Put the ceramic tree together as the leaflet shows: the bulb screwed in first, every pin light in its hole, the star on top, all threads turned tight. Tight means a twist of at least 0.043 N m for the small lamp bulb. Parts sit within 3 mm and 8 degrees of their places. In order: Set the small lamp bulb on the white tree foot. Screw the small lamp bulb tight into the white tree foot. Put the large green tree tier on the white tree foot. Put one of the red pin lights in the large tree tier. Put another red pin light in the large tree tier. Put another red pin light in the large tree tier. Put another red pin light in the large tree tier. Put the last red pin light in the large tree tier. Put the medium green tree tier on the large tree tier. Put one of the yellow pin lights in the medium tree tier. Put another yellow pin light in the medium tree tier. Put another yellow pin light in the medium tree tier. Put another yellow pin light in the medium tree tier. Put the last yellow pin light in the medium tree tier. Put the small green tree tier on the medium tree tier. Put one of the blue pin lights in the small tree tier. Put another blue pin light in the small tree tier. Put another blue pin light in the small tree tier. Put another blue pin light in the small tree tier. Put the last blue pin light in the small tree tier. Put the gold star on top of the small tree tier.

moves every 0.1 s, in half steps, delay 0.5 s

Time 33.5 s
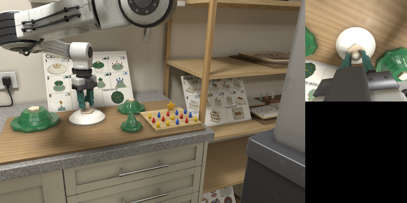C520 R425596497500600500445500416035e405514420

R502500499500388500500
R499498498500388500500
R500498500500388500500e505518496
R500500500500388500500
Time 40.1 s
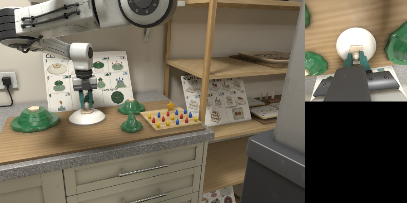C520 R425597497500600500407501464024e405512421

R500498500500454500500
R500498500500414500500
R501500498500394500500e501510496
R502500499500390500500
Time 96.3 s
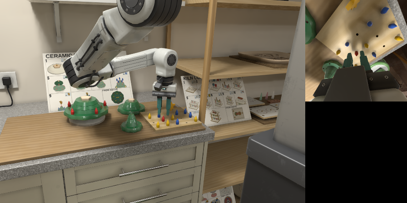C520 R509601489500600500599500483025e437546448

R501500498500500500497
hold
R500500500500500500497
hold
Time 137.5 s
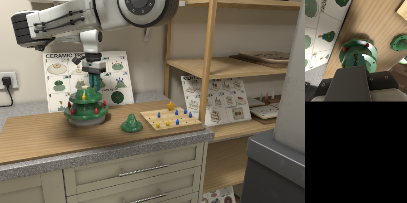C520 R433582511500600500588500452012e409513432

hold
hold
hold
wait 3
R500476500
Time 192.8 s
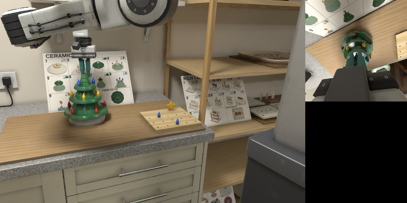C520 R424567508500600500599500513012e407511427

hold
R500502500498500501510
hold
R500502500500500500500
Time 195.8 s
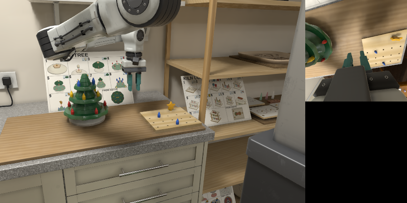C520 R479580505500600500594500534025e420523445

R542534485500494500500
R520524492
R507516496
R500508500
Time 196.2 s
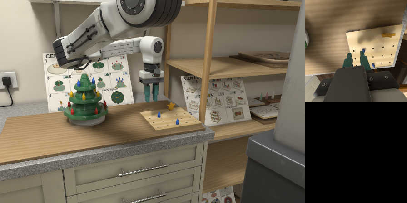C520 R497591500500600500591500542025e429531451

hold
hold
hold
R500514500
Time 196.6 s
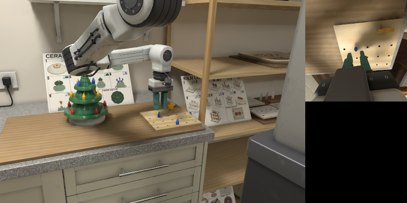C520 R505598497500600500589500545025e435538453

R500532500e503508495
R500538500
R500532500502500499497
R500522500
hold
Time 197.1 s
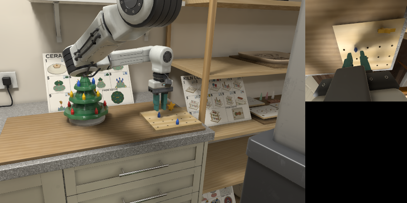C520 R505598497500600500589500545025e435538453

R500502500500500500497
R500500500500500500497
R500500500500500500497
R500498500500500500497
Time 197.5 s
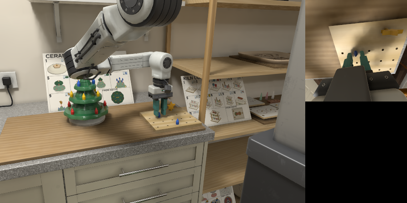C520 R505604497500600500589500545025e436540451

R502498499500500500497
R502498499500500500497
R500500500500500500497
R499500498500500500497
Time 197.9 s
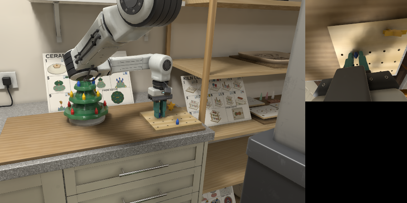C520 R505607497500600500589500545019e436541451

hold
R500500500500500500497
R500496500
R500484500
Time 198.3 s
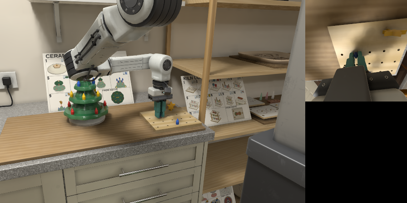C520 R505607497500600500589500545013e436541451

R498468499
R481460499500498500500
R458458498500496500500
R432452496500492500500e451468471
R414444493500490500500e442462459
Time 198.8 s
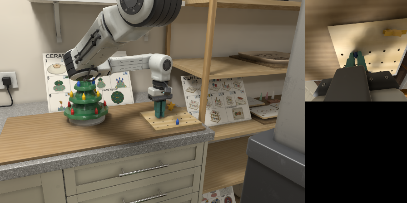C520 R505606497500600500589500545012e436541451

R403442490498488501500e439464450
R400444488498488501500e441466443
R398448487500488500500e446466439
R398448487500488500500e450464438
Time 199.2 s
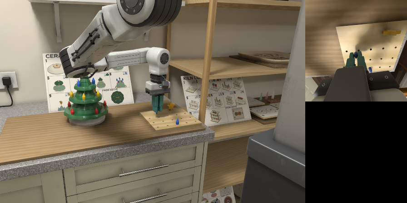C520 R501599497500600500589499546012e432538450

R398450487498488501500e457466440
R398450487498488501500e461466441
R398450487500488500500e466466441
R398448489500488500500e469464445
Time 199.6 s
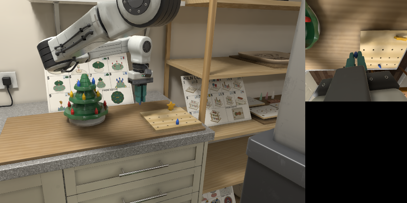C520 R481587495500600500585500553012e420531439

R403448490500490500500e475464453
R408450492500490500500e480464460
R427462495501492502500
R451476498501494502500
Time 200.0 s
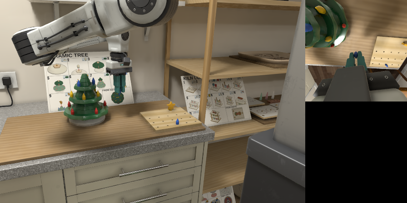C520 R460577492501600500580500561012e410523426

R477494499
R492504500
hold
hold
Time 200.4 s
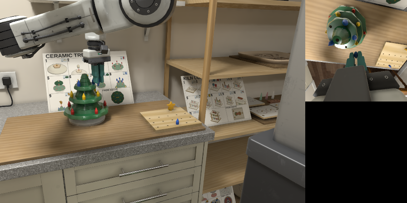C520 R439566490501600500575499567012e404516415

hold
R500510500
R500520500498498501500
R500522500
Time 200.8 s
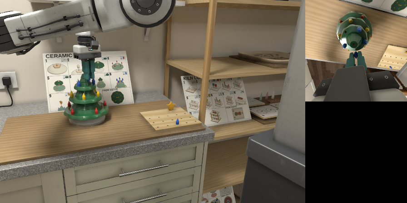C520 R432563490500600500573499569012e403514413

R500520500500500500500
R500518500
R500516500
R500510500
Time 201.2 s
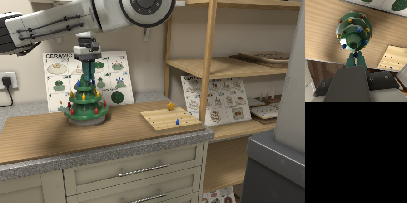C520 R432564490500600500573500569012e403515413

hold
hold
R500502500500500500510
hold
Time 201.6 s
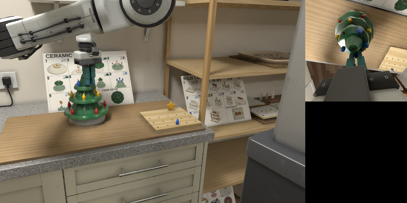C520 R432569490500600500572500569012e404517413

hold
hold
hold
hold
hold
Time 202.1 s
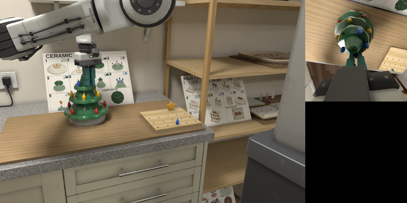C520 R432570490500600500572500569012e404518413

hold
R500476500
R502456499
R510452497500498500500
R524462497500496500503e497478509
R548478494500496500500e501486516
R570492489500494500500
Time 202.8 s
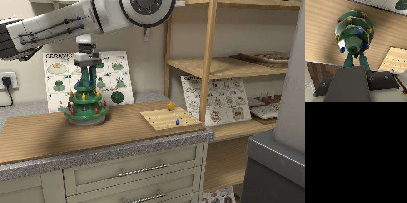C520 R432570490500600500572500569022e404518413

R590510487500492500500
R601522488500490500500e512506538
R605532487500490500500e515498548
R605538487499490498500e523510554
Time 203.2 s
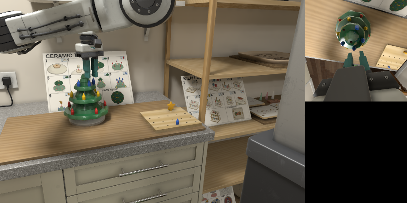C520 R434562490500600500571500570022e403514414

R603542490499490498500e529530556
R602544490500490500500e536538558
R602546490500492500500e543542560
R602546490499492498500e547542559
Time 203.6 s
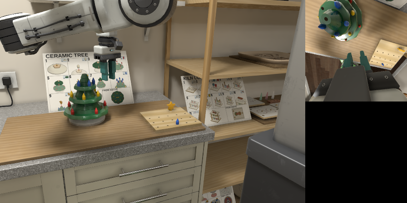C520 R452563488500600500567500574025e405515420

R600548493499490498500
R600548493500490500500
R600548493500490500500
R600550491500490500500
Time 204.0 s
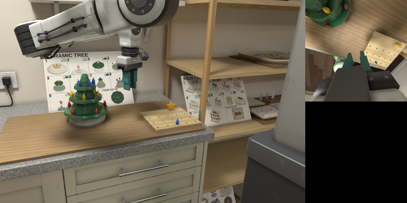C520 R474572485500600500562500579025e411519432

R596550492500490500500e570542546
R592548493502492499500e567536540
R574540494502494499500e555530529
R551532495499496498500e541524517
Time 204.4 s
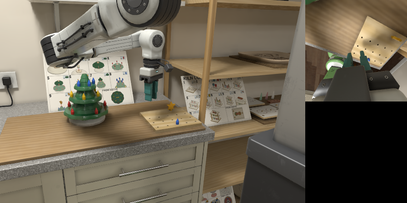C520 R498583483500600500555500583025e422529445

R525522499
R508516500
R500508500502500499500
hold
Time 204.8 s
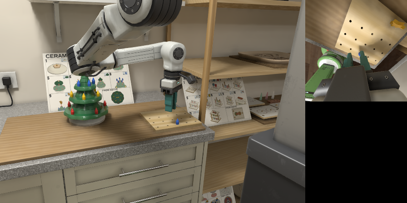C520 R517594482500600500550500587025e437538455

hold
R499514498
R499532498
R499538498
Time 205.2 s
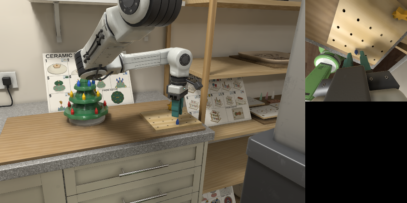C520 R522598481500600499549500587025e443542457

R500532500500500500497
R500520500
R500510500
R500502500500500500497
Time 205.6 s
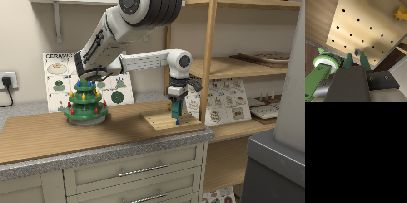C520 R522601481500600500549500587025e443542456

hold
R500498500500500500497
hold
R500500500500500500497
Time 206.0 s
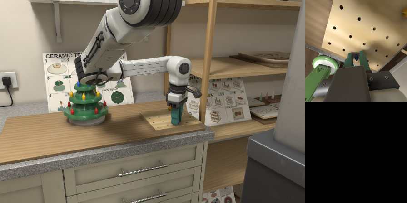C520 R522607481500600500549500587022e443545454

hold
R500500500500500500497
hold
R500498500500500500497
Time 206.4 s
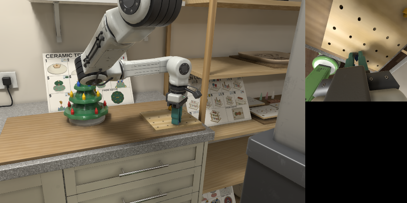C520 R522607481500600500549500587016e443545454

hold
R502496499
R502484499
R496468499e495482510
R478460503500498500500
R454458508500494500500
R431452513500492500500
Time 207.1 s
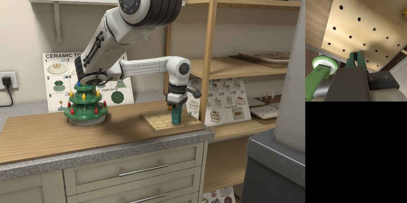C520 R522607481500600500549500587012e443545454

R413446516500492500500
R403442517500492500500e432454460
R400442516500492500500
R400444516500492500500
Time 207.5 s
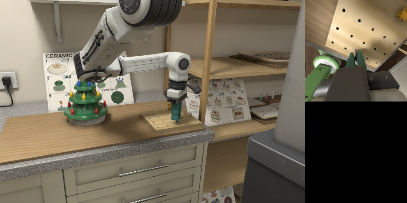C520 R520601482500600500548500588012e442543455

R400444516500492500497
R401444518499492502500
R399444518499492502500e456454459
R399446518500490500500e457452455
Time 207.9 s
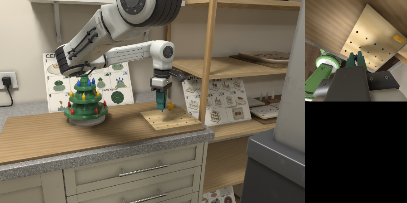C520 R503590485500600500543500590012e429536448

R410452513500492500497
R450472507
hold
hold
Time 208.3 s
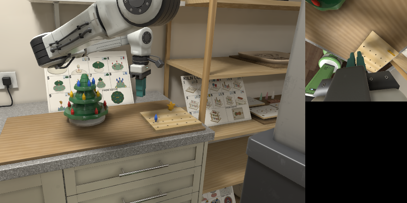C520 R482578488500600500538500593009e417527437

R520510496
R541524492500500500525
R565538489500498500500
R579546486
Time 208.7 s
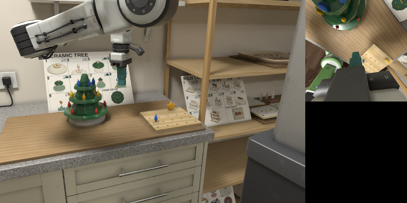C520 R465569491500600500533500594000e410519429

R588554486500498500500
R588558486e541540540
R583560485500498500500e543538537
R576558488e543540531
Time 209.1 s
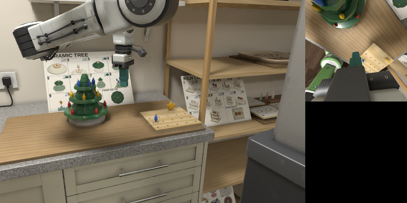C520 R467571490500600500533500594000e411521431

R558550491500498500500e535536521
R538540495e524526511
R518528497
R508518498
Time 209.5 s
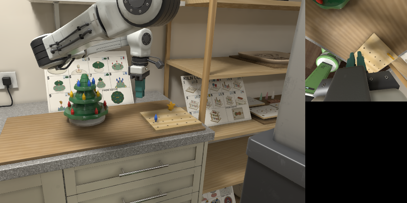C520 R486583487500600500532500595015e419530439

hold
hold
hold
R498516501
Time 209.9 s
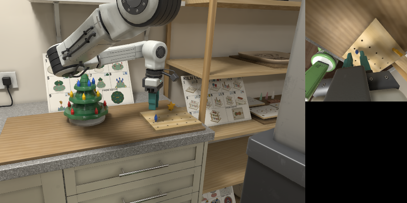C520 R498593485500600500530501595025e427537444

R498532501
R499538498
R499532498502500499497
R500522500
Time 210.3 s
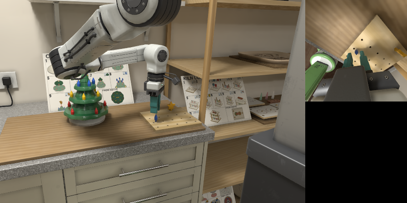C520 R499596485500600500530500595025e428538444

hold
hold
R500500500500500500497
R500500500500500500497
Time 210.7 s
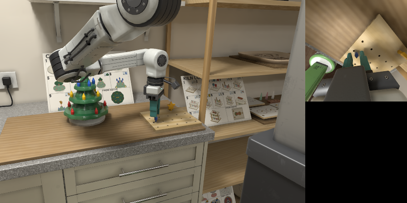C520 R499601485500600499530501595025e428541443

R500500500500500500497
R500498500500500500497
R500498500500500500497
R500498500500500500497
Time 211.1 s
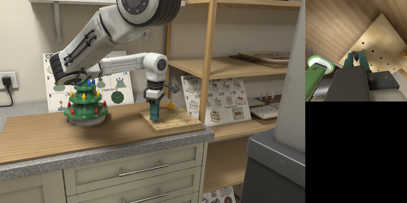C520 R499604485500600500530500595022e429542442

R500500500500500500497
R500500500500500500497
hold
R499500498500500500497
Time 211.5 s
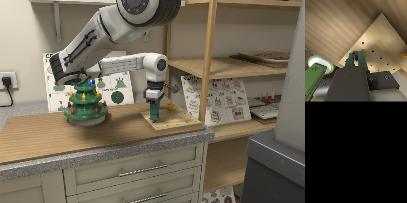C520 R499604485500600500530500595016e429542441

hold
R500490500e498492507
R500476500e495484510
R492462502
R475456506500498500500
R453452512
R436444517500496500500
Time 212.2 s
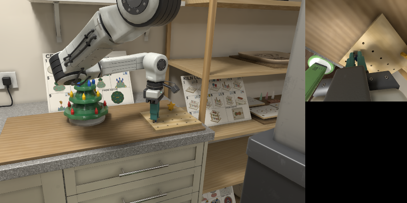C520 R499604485500600500530500595012e429542441

R425436523
R421434528500496500500e460450479
R419436531498496501500e463448482
R419438531498496501500e469452482
